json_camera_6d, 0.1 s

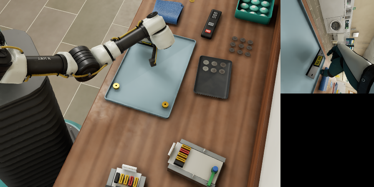R 27 -245 1504, 23 -12 97, -94 -29 18, 40, tips 15 9 125, 15 84 126, 6 43 74, -10 40 66, -21 39 59. Base. Camera 1192, 0 -54 -84
{"arm": {"position": [0.027, -0.245, 1.504], "rotation": [-0.256, 0.950, 0.181, -0.940, -0.288, 0.183], "gripper": 0.040, "thumb": [0.015, 0.009, 0.125], "index": [0.015, 0.084, 0.126], "middle": [0.006, 0.043, 0.074], "ring": [-0.010, 0.040, 0.066], "little": [-0.021, 0.039, 0.059]}, "base": [0.000, 0.000, 0.000]}

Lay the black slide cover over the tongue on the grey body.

{"arm": {"position": [0.027, -0.245, 1.504], "rotation": [-0.257, 0.949, 0.180, -0.939, -0.290, 0.184], "gripper": 0.040, "thumb": [0.015, 0.009, 0.125], "index": [0.015, 0.084, 0.126], "middle": [0.006, 0.043, 0.074], "ring": [-0.010, 0.040, 0.065], "little": [-0.021, 0.039, 0.059]}, "base": [0.000, 0.000, 0.000]}
